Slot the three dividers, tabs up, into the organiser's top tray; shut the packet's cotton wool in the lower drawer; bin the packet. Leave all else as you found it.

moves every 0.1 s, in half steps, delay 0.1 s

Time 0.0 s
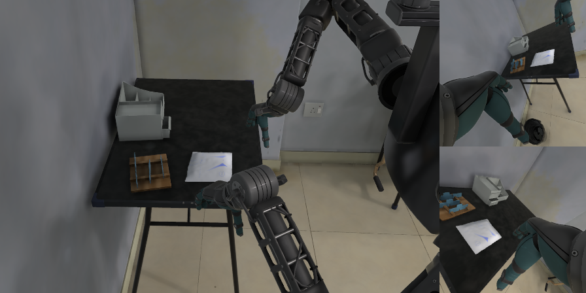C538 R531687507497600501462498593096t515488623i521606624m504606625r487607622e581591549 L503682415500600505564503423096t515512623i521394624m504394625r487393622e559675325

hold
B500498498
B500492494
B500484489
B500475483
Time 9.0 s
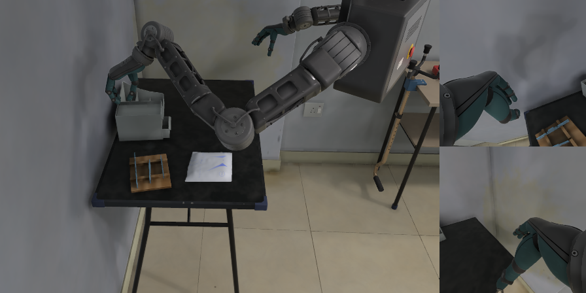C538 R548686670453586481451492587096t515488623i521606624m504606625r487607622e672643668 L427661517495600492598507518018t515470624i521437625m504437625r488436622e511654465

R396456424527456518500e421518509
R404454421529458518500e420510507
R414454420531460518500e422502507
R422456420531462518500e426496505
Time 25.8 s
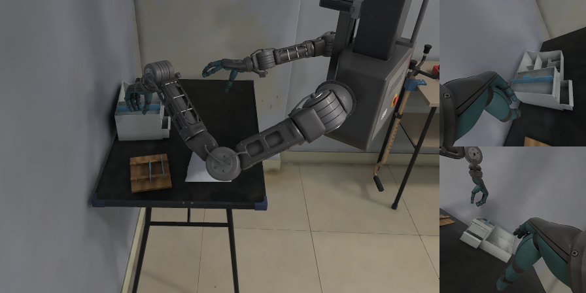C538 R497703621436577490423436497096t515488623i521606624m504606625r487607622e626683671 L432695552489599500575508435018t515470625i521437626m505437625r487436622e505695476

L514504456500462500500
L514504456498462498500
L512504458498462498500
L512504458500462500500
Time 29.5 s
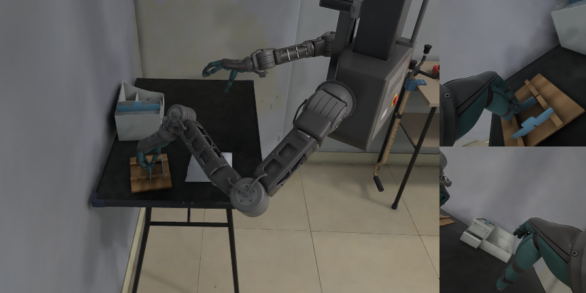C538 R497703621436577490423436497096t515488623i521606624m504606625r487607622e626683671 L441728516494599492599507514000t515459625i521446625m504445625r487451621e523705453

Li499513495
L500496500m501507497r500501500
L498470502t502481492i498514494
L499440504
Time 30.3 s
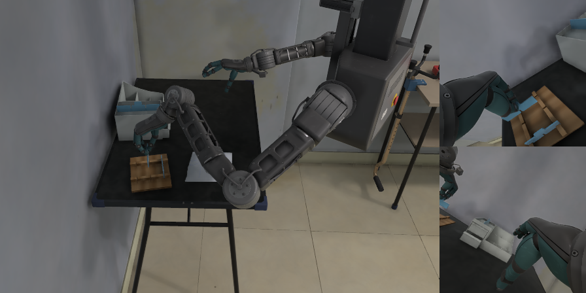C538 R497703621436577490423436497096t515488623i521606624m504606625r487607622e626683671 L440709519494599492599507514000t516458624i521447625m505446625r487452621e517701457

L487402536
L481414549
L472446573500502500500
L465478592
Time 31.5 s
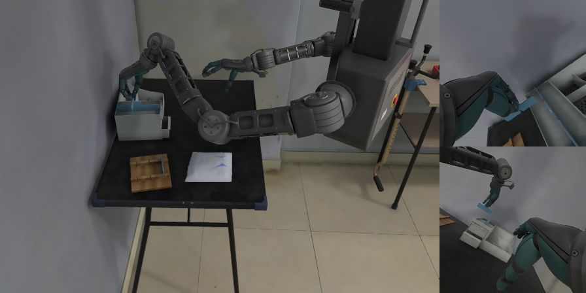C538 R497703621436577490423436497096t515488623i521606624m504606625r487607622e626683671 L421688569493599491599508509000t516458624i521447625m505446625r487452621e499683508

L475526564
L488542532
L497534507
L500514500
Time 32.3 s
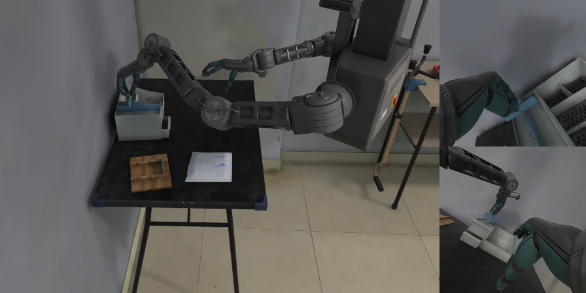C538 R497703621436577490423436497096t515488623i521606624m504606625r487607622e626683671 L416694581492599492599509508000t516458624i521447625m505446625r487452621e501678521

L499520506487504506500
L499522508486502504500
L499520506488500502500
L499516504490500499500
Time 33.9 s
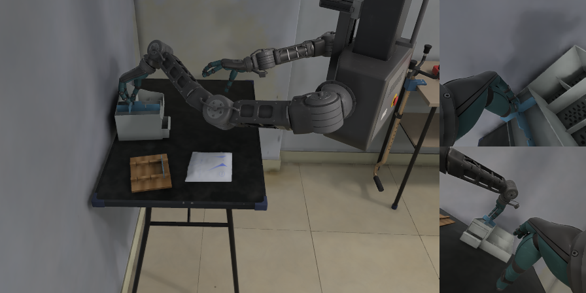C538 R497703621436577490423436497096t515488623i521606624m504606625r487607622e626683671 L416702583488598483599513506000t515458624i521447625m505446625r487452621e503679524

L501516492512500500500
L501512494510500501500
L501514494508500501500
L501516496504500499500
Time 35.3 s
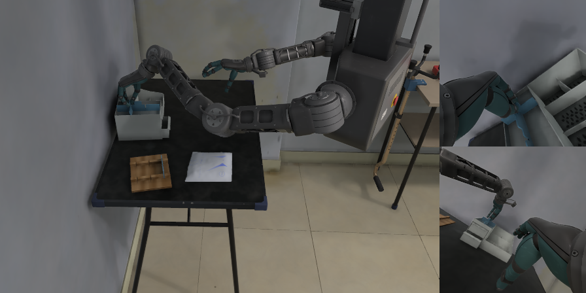C538 R497703621436577490423436497096t515488623i521606624m504606625r487607622e626683671 L415704582488599492599512507002t515461624i521445626m505444625r487450621e502684520

L500504512t501510500r500490500
L506504513t502509500
L518504510
L525504504t503505500
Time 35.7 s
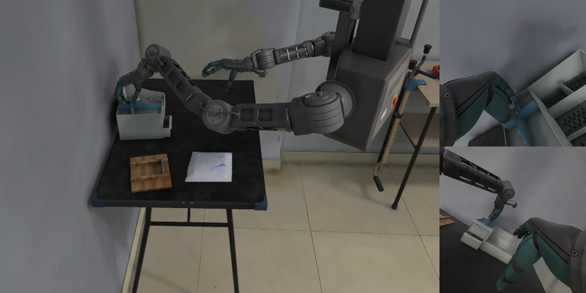C538 R497703621436577490423436497096t515488623i521606624m504606625r487607622e626683671 L414704584488599492599512507019t513470624i521437626m505436625r487438621e503682522

L522504501
L512500500t502502501
L502482498t502500501
L495464497t501499501
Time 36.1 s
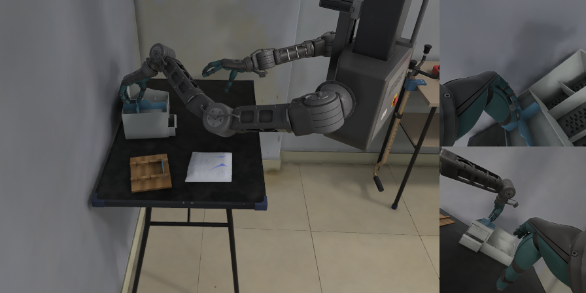C538 R497703621436577490423436497096t515488623i521606624m504606625r487607622e626683671 L418704584488599492599512507022t515474624i521437626m505436625r487436621e503684521

L493466497t500497500
Lt499496500
hold
Lt499497500
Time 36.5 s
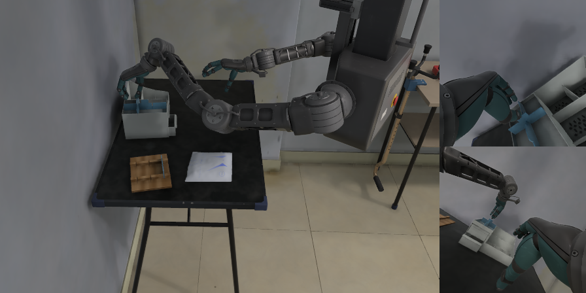C538 R497703621436577490423436497096t515488623i521606624m504606625r487607622e626683671 L417698584488599492599512507021t516472625i521437626m505436625r487436621e502682521

hold
hold
L505480481e493500481
R500500500 L514466460500498500500e488504459
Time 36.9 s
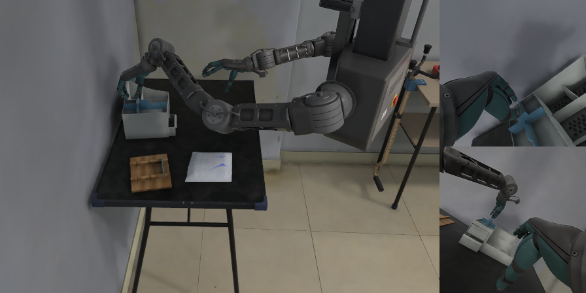C538 R497703621436577490423436497096t515488623i521606624m504606625r487607622e626683671 L417699584488599492599512507018t515470625i521437626m505436625r487436621e502682521

L531474435500496498500e489522435
L547494420499494496500
L558506411499494496500
L560508411501494496500
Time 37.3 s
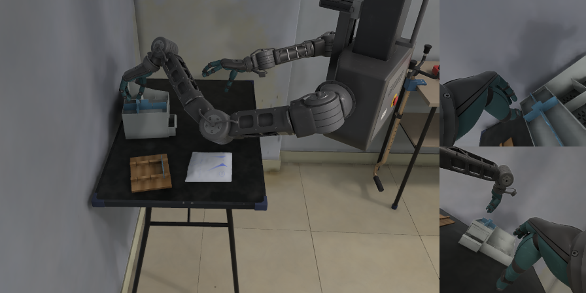C538 R497703621436577490423436497096t515488623i521606624m504606625r487607622e626683671 L423694572489599492599512509018t515469625i521437626m505436625r487436621e500686509

L558508409501494496500
L558508409499494496500
L558508411499494496500
L560510411499494496500e522520412
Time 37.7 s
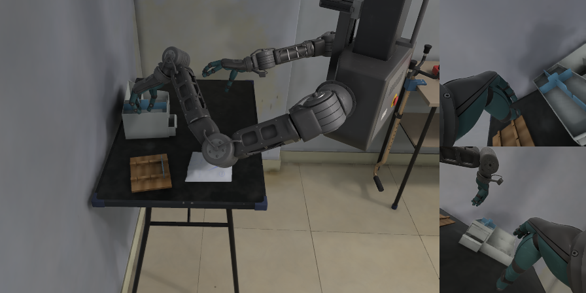C538 R497703621436577490423436497096t515488623i521606624m504606625r487607622e626683671 L435696553491599492599510513018t515469625i521437626m505436625r487436621e503695491

L558510409499492496500e525514409
L554516409
L541538419500496498500
L526564430500496498500
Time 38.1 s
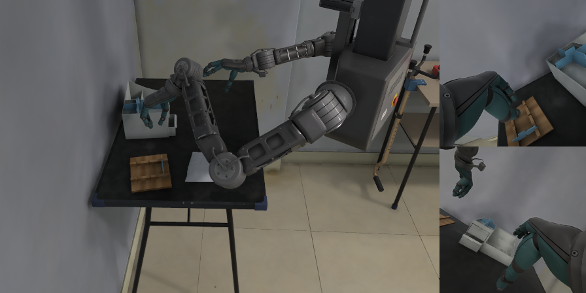C538 R497703621436577490423436497096t515488623i521606624m504606625r487607622e626683671 L447698535493599492598508517018t515469625i521437626m505436625r487436621e508699472

L513584448
L503592465
L497582482
L499564494
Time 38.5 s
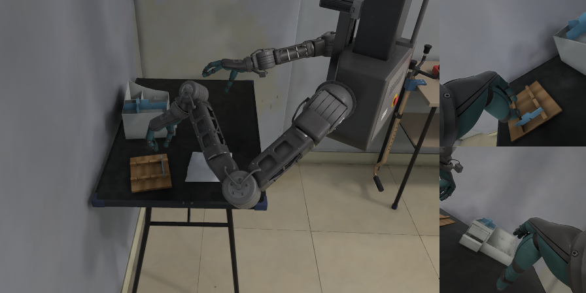C538 R497703621436577490423436497096t515488623i521606624m504606625r487607622e626683671 L451712524494599492598507519018t515469625i521437626m505436625r487436621e518703457

L500534500
L500512500
hold
hold
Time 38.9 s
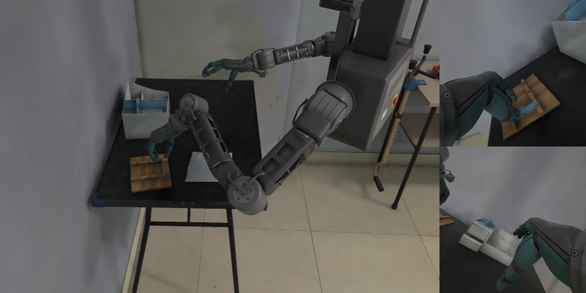C538 R497703621436577490423436497096t515488623i521606624m504606625r487607622e626683671 L451723522494599492598507519018t515469625i521437626m505436625r487436621e521705455

L500518500
L500532500500498500500
L502526500
L500508500500498500500
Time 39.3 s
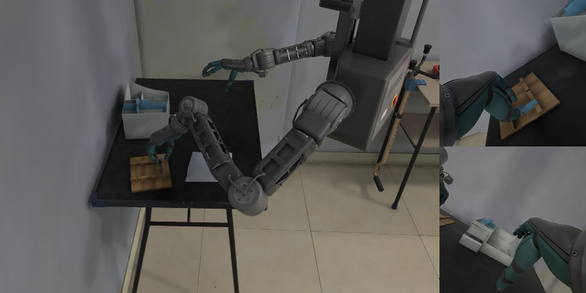C538 R497703621436577490423436497096t515488623i521606624m504606625r487607622e626683671 L451726522494599491598507519018t515469625i521437626m505436625r487436621e522706455

hold
hold
Lt500494500i500506500m499505500r500504500
hold
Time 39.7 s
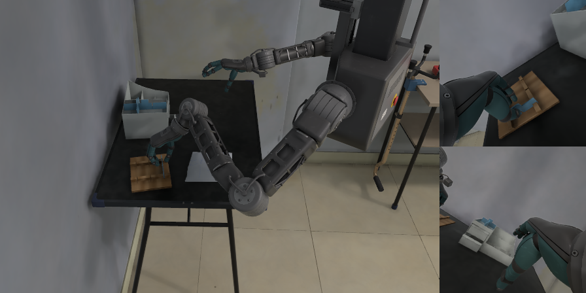C538 R497703621436577490423436497096t515488623i521606624m504606625r487607622e626683671 L451727522494599491598507520018t515469625i521437626m505436625r487436621e523707455

Lt500494500i500507500m500505500r500504500
Lt500495500i500507500m500505500r500504500
Lt500495500i500507500m500505500r500504500
Lt499495500m500505500r500504500
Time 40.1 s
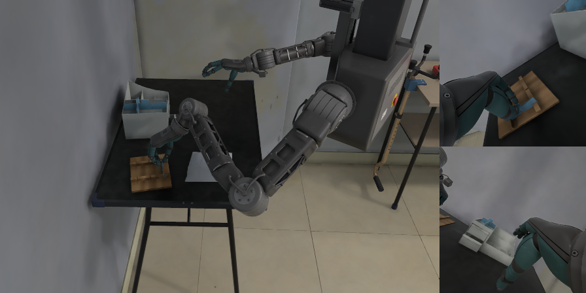C538 R497703621436577490423436497096t515488623i521606624m504606625r487607622e626683671 L451727522495599491598507520004t516463625i521444626m504442626r487441621e523707455

Lt500498500r500505500
Lt501490496i499507497m500502498r500509500
Lt502482492i499511495m500503497r500507500
Lt502476490i499514494m501505497
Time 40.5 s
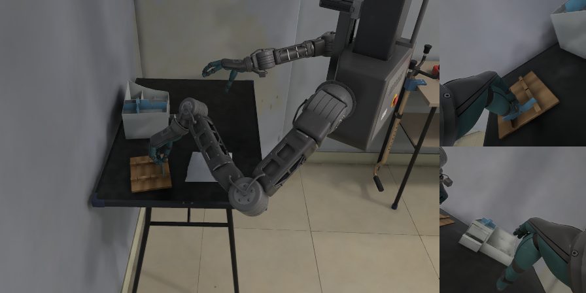C538 R497703621436577490423436497096t515488623i521606624m504606625r487607622e626683671 L451727522494599491598507520000t515461625i521448626m504446626r487448622e522707455

Lt502478491
L500494500t502479491
L500468502t502480491i496515493
L499436504e477480509
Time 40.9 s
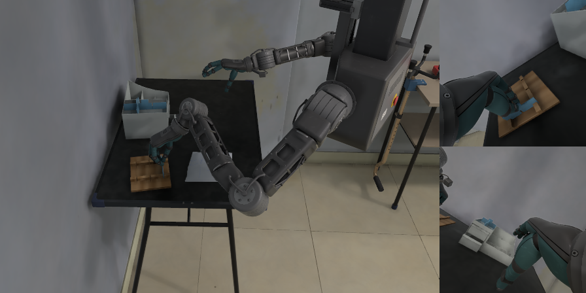C538 R497703621436577490423436497096t515488623i521606624m504606625r487607622e626683671 L451727522495599491598507520000t516459624i523447626m505446625r487452621e522707455

L496410513e465474523
L491396520e455472539
L490390526
L490392530
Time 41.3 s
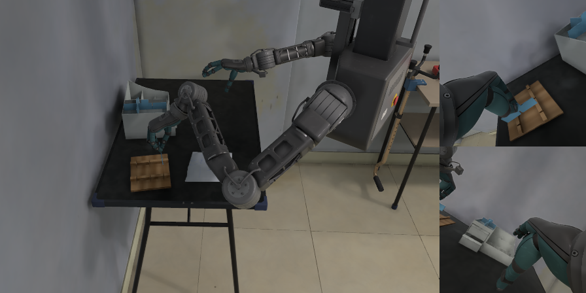C538 R497703621436577490423436497096t515488623i521606624m504606625r487607622e626683671 L450710524494599491598507520000t514459624i517447626m505446625r487452621e516702460

L485406547500502500500e449458564
L477428568500504500500e449444564
L468460589500506500500e456454573
L462486602500506500500
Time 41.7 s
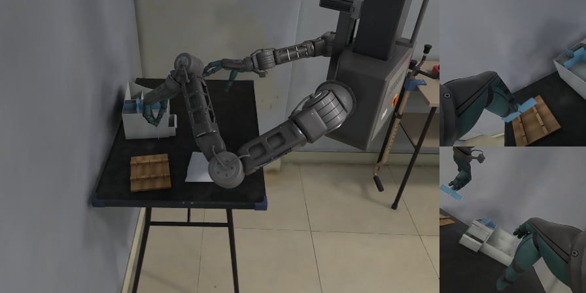C538 R497703621436577490423436497096t515488623i521606624m504606625r487607622e626683671 L447690534494599491598507519000t514459624i517447626m505446625r487452621e505693473

L463500608500508502500
L463502608500508502500
L461502607500508502500
L461502607502508502500
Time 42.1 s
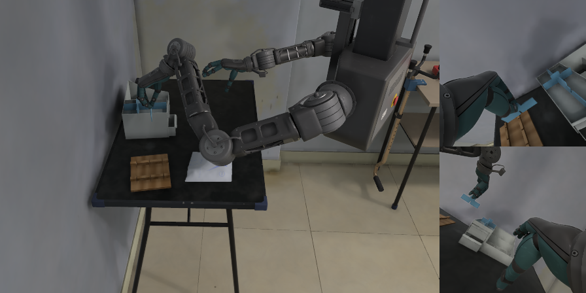C538 R497703621436577490423436497096t515488623i521606624m504606625r487607622e626683671 L439689556494599491599507514000t514459624i517447626m505446625r487452621e500689492

L463502606502508502500
L464506600500506502500
L474524570500504502500i503516494
L487542536502504502500
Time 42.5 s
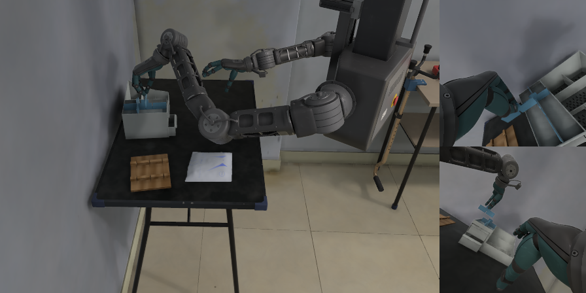C538 R497703621436577490423436497096t515488623i521606624m504606625r487607622e626683671 L431689578493599491599508509000t514459624i517447626m505446625r487452621e500682512

L495536511
L500516500500500502500i496510496
Li495508496m499507496
hold
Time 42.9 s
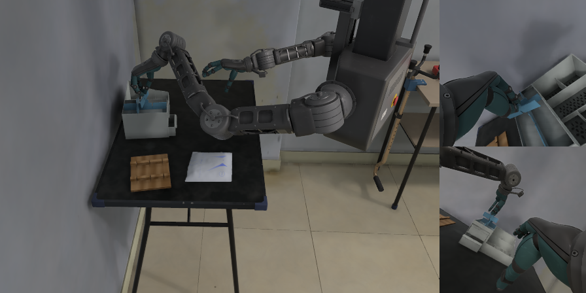C538 R497703621436577490423436497096t515488623i521606624m504606625r487607622e626683671 L429693583492599492599509507000t515459624i524449626m505445626r487452621e501683515

L502508500t504480492i498513495
L504500499500498498500
L507492503500494498500t504481493i498515494
L517492508500486500500
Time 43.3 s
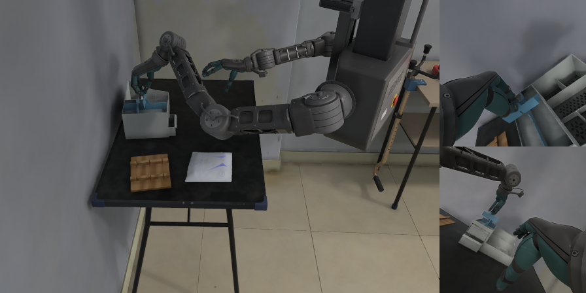C538 R497703621436577490423436497096t515488623i521606624m504606625r487607622e626683671 L429693583491599492599509508000t515458624i522447626m503445625r487452621e501683516

L524496513500478500500t504481492m501506498
L524506513500480500500i500516493m501505498e505494518
L520514509500486500500
L510512503
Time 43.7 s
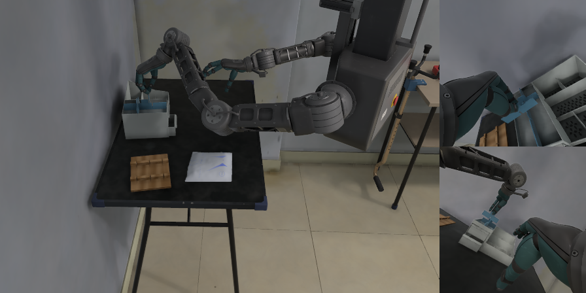C538 R497703621436577490423436497096t515488623i521606624m504606625r487607622e626683671 L434693585493599491598509520000t515458624i519447626m503446625r487452621e502682520

hold
hold
hold
L502504502498506502500
L507506503497512507500
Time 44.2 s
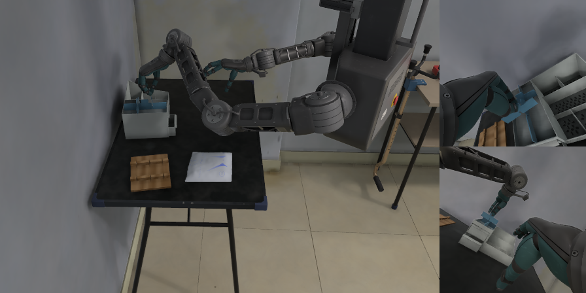C538 R497703621436577490423436497096t515488623i521606624m504606625r487607622e626683671 L435694586493599491597509523000t514458624i518447626m503446625r487452621e502682520

L508508503495516509500
L508508503495516509500
L507508503495514509500
L505506503497512507500
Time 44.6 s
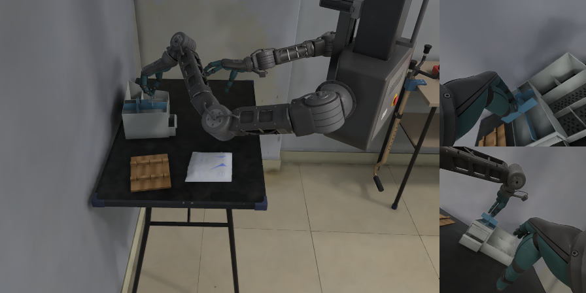C538 R497703621436577490423436497096t515488623i521606624m504606625r487607622e626683671 L436696586487599489598514513000t514458624i518447626m503446625r487452621e502685517

L503510506494508503500
L501516506490502499500
L501516504492500499500
L500514502494500499500
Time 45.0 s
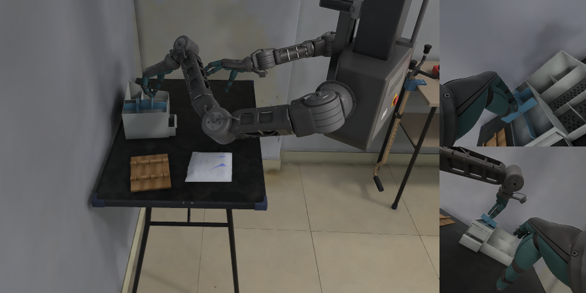C538 R497703621436577490423436497096t515488623i521606624m504606625r487607622e626683671 L437698587483597485598518506000t514458624i518447626m504446625r487452621e502686516

L500516498
L500516500
L500514500
L502510500
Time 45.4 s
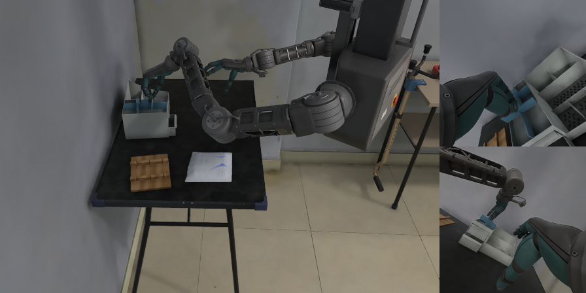C538 R497703621436577490423436497096t515488623i521606624m504606625r487607622e626683671 L437700587484597482598518506000t514458624i518447626m504446625r487452621e502687516

L500508502
L501508504
Lt504481492i502517493m500504498
L502508502502500500500
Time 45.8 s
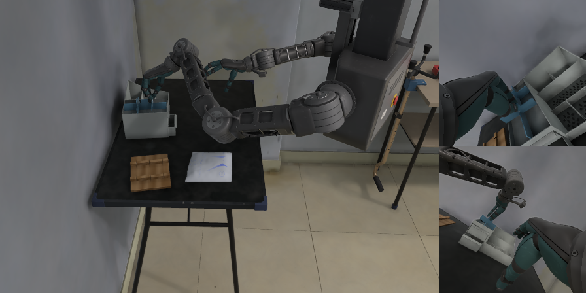C538 R497703621436577490423436497096t515488623i521606624m504606625r487607622e626683671 L436701588484597482598518506000t514458624i518447626m504446625r487452621e503687517

L502510498508500501500t503481492i499514494
L501510494512500500500t502479491i494504498m501506498
L501512490514500500500
L501512490512500502500t504479491i497509496
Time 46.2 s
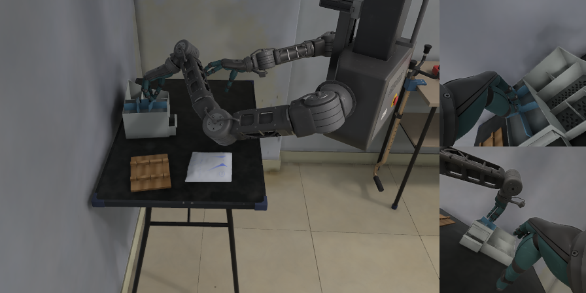C538 R497703621436577490423436497096t515488623i521606624m504606625r487607622e626683671 L437702588483598487598518506000t515459624i523449626m503445625r487452621e503689515

L501514492510500501500t504481492i498514494m500508496
L501514494
L499514496504498499500
L500512498
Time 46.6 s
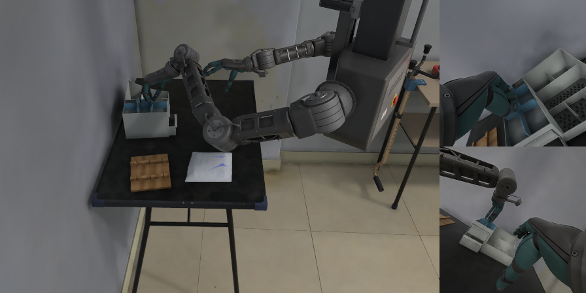C538 R497703621436577490423436497096t515488623i521606624m504606625r487607622e626683671 L437704587483598494598518507000t515458624i522447626m503444626r487452621e503692511

L502512498500500500500i498513495m501506497
hold
L502512498
hold
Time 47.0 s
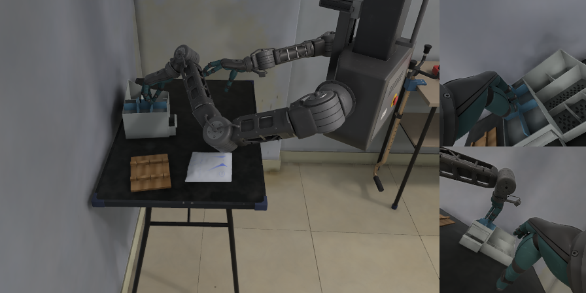C538 R497703621436577490423436497096t515488623i521606624m504606625r487607622e626683671 L436704587482598495598518508000t515458624i523447626m503444625r487452621e503692511

hold
R481512479t500511501i500489501m500488500r500488500 L502512498500496498500
R455522456 L502512498500494498500
R434530437t500514501i500487500m500488500r500489500 L502512498498492498500t505482493m501508497
R427532430t500512500i500489500m500488500r500489500e418532449 L502512498498492498500
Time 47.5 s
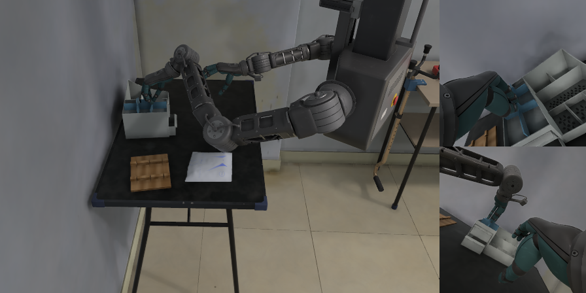C538 R491706615437577490423436497082t515498624i521595625m504596625r488596622e621686668 L436704587482598495598518510000t515458624i523447626m503444625r487452621e503692511

R425538426t500512500i500488500m500488500r500488500e415530440 L502512500500492500500
R425538426t500512500i500488500m500488500r500488500e420530433 L502512500500492500500
R425538426500498502500t500511500i500488500m500488500r500488500e425530426 L502512498500490498500
R427534428t500510500i500488500m500488500r500488500e430524423 L502512498498492498500
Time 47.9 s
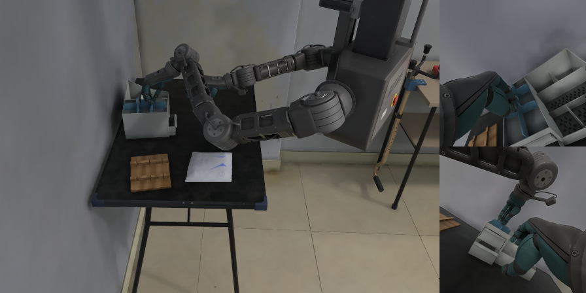C538 R477713602437577490423436497056t515511624i521582625m504583625r488583622e603692656 L436704587482598494597519515000t515458624i523448626m503444626r487452621e504691513

R439530440t500509500i500495500m500495500r500493500 L502512500498494498500
R455522454t500502500i500495500m500495500r500495500
R476514475t500503500m500497500r500497500
Rt500503499m500498499 L504512497
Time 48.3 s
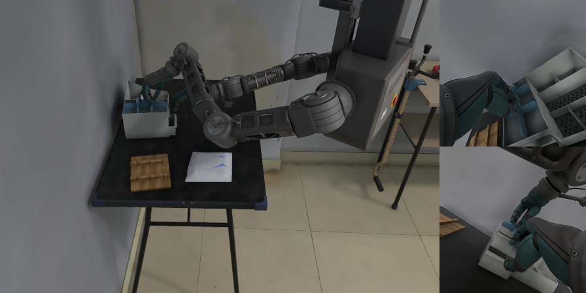C538 R463719590436576489423436496036t515521625i521572625m504573625r488572622e591696642 L436704587483598492597518519000t515458624i523448626m503444626r487452621e504691515

Rt501514497i500493498m500496499 Lt506481492m501509496
Rt500504499i500497499m500498499
Rt501509498i500495498m500496499
Rt499494502i500504501m500501501
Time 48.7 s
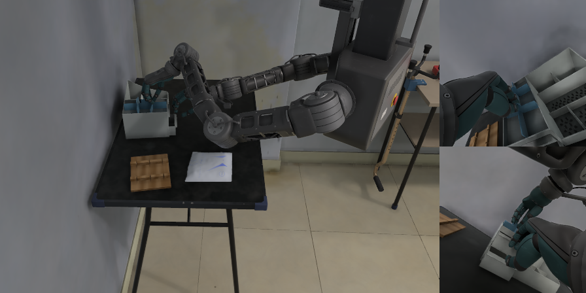C538 R462719589436576489424436496021t516530623i521565624m504568624r488570622e590697640 L436704587483598492596518519000t515458624i523448626m504444626r487452621e504691515

hold
R504502499
hold
hold
hold
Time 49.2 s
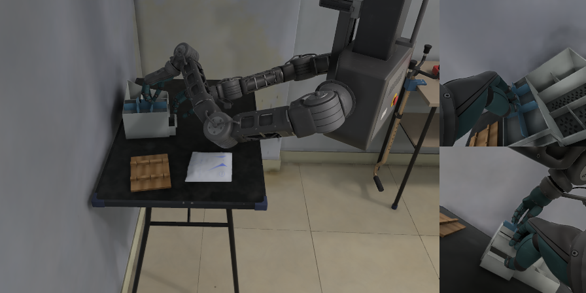C538 R462720589436576489424436496029t515525625i521569625m504569625r488570622e590697640 L436704587483598492596518519000t515458624i523448626m504444626r487452621e504691515

R490520499 Lt507481492i497513494m501510495
R480540499502498500500
R481550497
R488544498 L502512498
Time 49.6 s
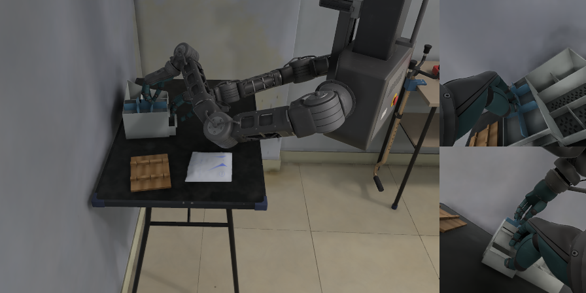C538 R460725589436576490423436495029t515524625i521569625m504568625r488570622e589698637 L436704587483598492596518519000t515458624i520448626m505444626r487452621e504691515

R494538499m500502500
R498530498
R500518498m500501500
hold
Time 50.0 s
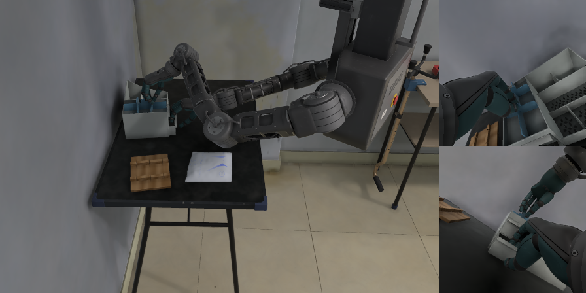C538 R458732588436577490423436495030t515524625i521569625m504569625r488570622e589702633 L436704587483598492596518519000t515458624i520448626m505444626r487452621e504691515

hold
R525502503e515502522
R549502505
R564502507
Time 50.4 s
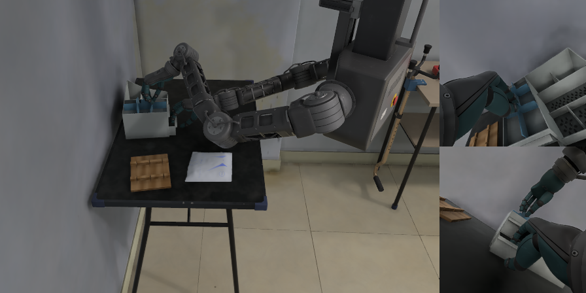C538 R461732589436576490424436495030t515524625i521570625m504570625r488571622e590703634 L436704587483598492597518519000t515459624i520448626m505444625r487452621e504691515

R566502507
R565502505r500498499
R565504505
R565502505498498500500r500497499
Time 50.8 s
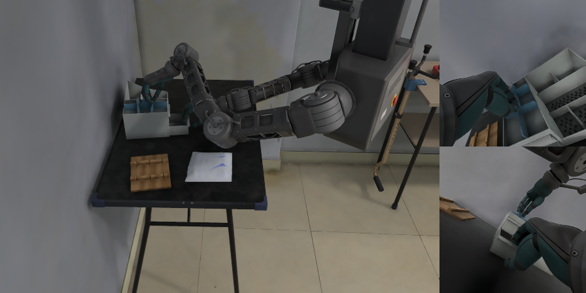C538 R474732590436576490424436495031t515524625i521570625m504570625r487571622e600707642 L436704587483598492597518519000t515459624i520448626m505444625r487452621e504691515

R561500505i500499500 Lt508481492m500510495
R549484503e529492530
R531466502i500498500r500497499
R512450500i500499500
